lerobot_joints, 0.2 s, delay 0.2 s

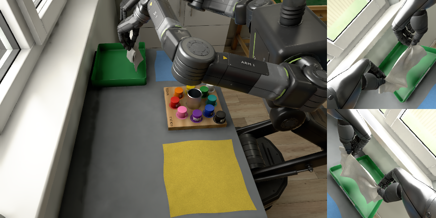R joints 88 52 -47 92 74 -85 9, 600 -296 187, 0 0 -100, 92 38 0, 0, tips 16 43 122, 19 58 125, 4 56 125, -13 53 122, -27 54 109. L joints 114 -2 -85 70 68 -79 59, 590 -136 188, 0 0 -100, -96 26 0, 0, tips 14 -45 124, 22 -54 127, 1 -50 126, -13 -47 122, -28 -49 109. Torso joints 152. Base. Camera 476 671 687, -1 -67 -74, -100 1 0
{"right_j1.pos": 87.7, "right_j2.pos": 52.4, "right_j3.pos": -46.7, "right_j4.pos": 91.6, "right_j5.pos": 74.3, "right_j6.pos": -85.1, "right_j7.pos": 9.2, "right_grip.pos": 0, "right_thumb_x.pos": 15.5, "right_thumb_y.pos": 43.3, "right_thumb_z.pos": 122.4, "right_index_x.pos": 19.4, "right_index_y.pos": 58.5, "right_index_z.pos": 125.1, "right_middle_x.pos": 3.8, "right_middle_y.pos": 56.5, "right_middle_z.pos": 124.6, "right_ring_x.pos": -12.9, "right_ring_y.pos": 53.0, "right_ring_z.pos": 122.0, "right_little_x.pos": -27.3, "right_little_y.pos": 54.0, "right_little_z.pos": 109.2, "left_j1.pos": 114.1, "left_j2.pos": -2.4, "left_j3.pos": -84.8, "left_j4.pos": 70.4, "left_j5.pos": 68.1, "left_j6.pos": -78.8, "left_j7.pos": 59.5, "left_grip.pos": 0, "left_thumb_x.pos": 13.6, "left_thumb_y.pos": -45.5, "left_thumb_z.pos": 124.2, "left_index_x.pos": 22.5, "left_index_y.pos": -53.9, "left_index_z.pos": 126.7, "left_middle_x.pos": 1.3, "left_middle_y.pos": -50.4, "left_middle_z.pos": 126.0, "left_ring_x.pos": -12.7, "left_ring_y.pos": -46.6, "left_ring_z.pos": 122.0, "left_little_x.pos": -27.6, "left_little_y.pos": -48.7, "left_little_z.pos": 109.4, "t1.pos": 151.8, "forward.pos": 0.0, "left.pos": 0.0, "turn_left.pos": 0.0}

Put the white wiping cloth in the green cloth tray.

{"right_j1.pos": 82.8, "right_j2.pos": 55.7, "right_j3.pos": -46.1, "right_j4.pos": 90.7, "right_j5.pos": 74.9, "right_j6.pos": -80.5, "right_j7.pos": 4.8, "right_grip.pos": 0, "right_thumb_x.pos": 18.8, "right_thumb_y.pos": 70.0, "right_thumb_z.pos": 108.3, "right_index_x.pos": 19.6, "right_index_y.pos": 39.8, "right_index_z.pos": 117.4, "right_middle_x.pos": 4.4, "right_middle_y.pos": 48.4, "right_middle_z.pos": 120.6, "right_ring_x.pos": -12.7, "right_ring_y.pos": 52.4, "right_ring_z.pos": 121.6, "right_little_x.pos": -27.3, "right_little_y.pos": 54.0, "right_little_z.pos": 109.2, "left_j1.pos": 111.1, "left_j2.pos": -7.2, "left_j3.pos": -86.7, "left_j4.pos": 65.8, "left_j5.pos": 65.3, "left_j6.pos": -76.3, "left_j7.pos": 60.5, "left_grip.pos": 0, "left_thumb_x.pos": 19.4, "left_thumb_y.pos": -78.2, "left_thumb_z.pos": 106.4, "left_index_x.pos": 18.4, "left_index_y.pos": -30.4, "left_index_z.pos": 116.3, "left_middle_x.pos": 4.7, "left_middle_y.pos": -39.2, "left_middle_z.pos": 119.9, "left_ring_x.pos": -12.7, "left_ring_y.pos": -47.1, "left_ring_z.pos": 121.9, "left_little_x.pos": -27.3, "left_little_y.pos": -48.8, "left_little_z.pos": 109.3, "t1.pos": 151.9, "forward.pos": 0.0, "left.pos": 0.0, "turn_left.pos": 0.0}
